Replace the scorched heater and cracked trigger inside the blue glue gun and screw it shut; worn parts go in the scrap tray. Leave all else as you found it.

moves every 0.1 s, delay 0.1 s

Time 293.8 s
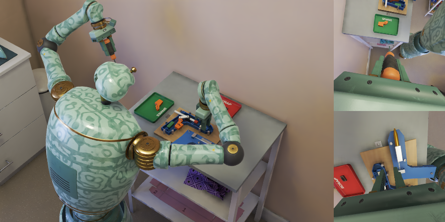C545 R545860579501600501440501420024e563825511 L439822664532590472434500425031e364815669

R501506473
R501510481
R501509489
R500505495
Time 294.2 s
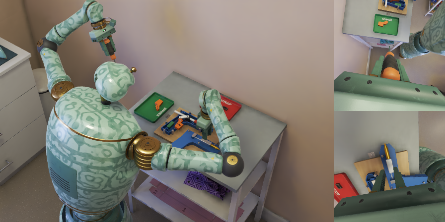C545 R546864570500600501440501420024e561827502 L439822664532591472434500425031e364815669

hold
hold
hold
R500508500
R500516500
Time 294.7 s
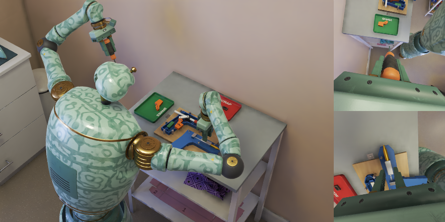C545 R546864570500600500440500420024e561828501 L439822664532591472434500425031e364815669

R500518499
R500515499
R500508499
hold
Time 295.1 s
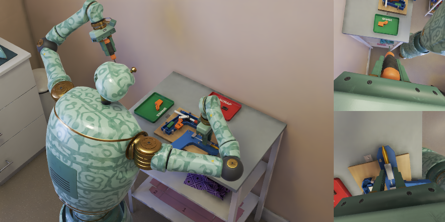C545 R546872570500600500440500420024e561830500 L439822664532591472434500425031e364815669

R499500500
R499500500500500500476
hold
hold
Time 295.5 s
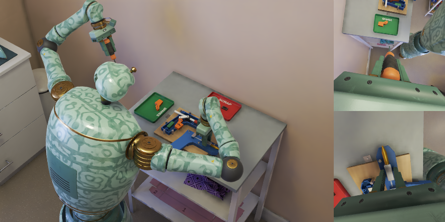C545 R546872570500600500440500420017e561831500 L439822664532591472434500425031e364815669

hold
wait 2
R500493499
R500487501
R499479509
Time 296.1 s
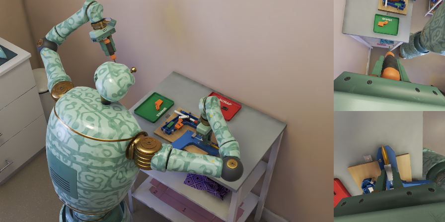C545 R546869570500600500440500420017e561830501 L439822664532591472434500425031e364815669

R498475520
R498478534
R497486543500499500500
R497495545
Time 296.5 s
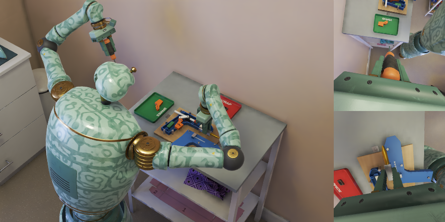C545 R545861583500600500441500420017e563826515 L439822664532591472434500425031e364815669

R497503541
R498510532
R498515522
R499514511
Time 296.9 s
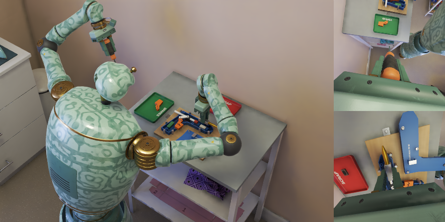C545 R545864597500600500441500420017e562827529 L439822664532591472434500425031e364815669

R499510503
R500505500
hold
hold
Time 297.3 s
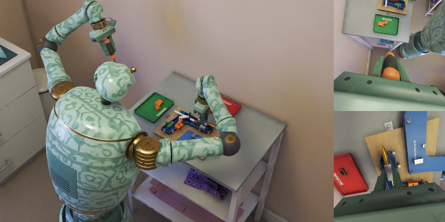C545 R544867598500600500441500419017e562829530 L439822664532591472434500425031e364815669

hold
R500504499
R501509499
R501511500
R500509500
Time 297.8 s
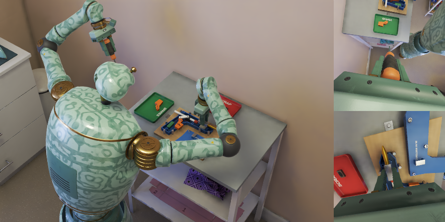C545 R545870598500600500441500419017e562831529 L439822664532591472434500425031e364815669

R499506499
R500504499
R500501499
R499501499
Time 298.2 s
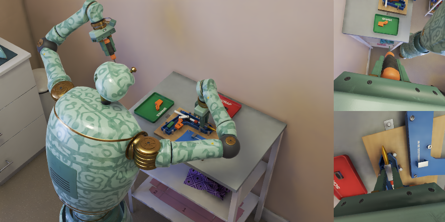C545 R545872598500600500441500419017e562832529 L439822664532591472434500425031e364815669

R499501498
hold
hold
R499500500
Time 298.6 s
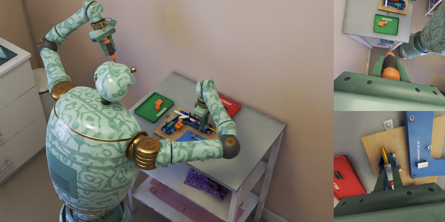C545 R545873597500600500441500419017e562832528 L439822664532591472434500425031e364815669

R499500500
R500501500
R500501500
R500501500
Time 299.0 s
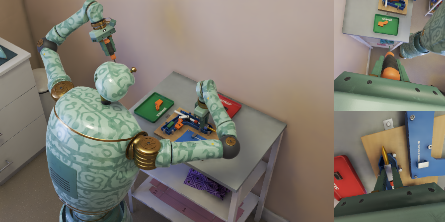C545 R545873598500600500441500419017e562832529 L439822664532591472434500425031e364815669

R499501500
R498501501
hold
hold
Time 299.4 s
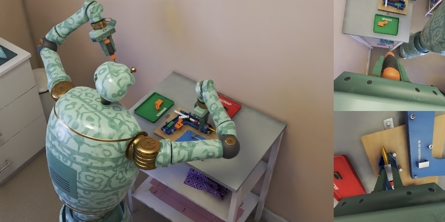C545 R544874598500600500441500419017e562832529 L439822664532591472434500425031e364815669

R500501499
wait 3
R500501499500499500510
R500501499500499500507
hold
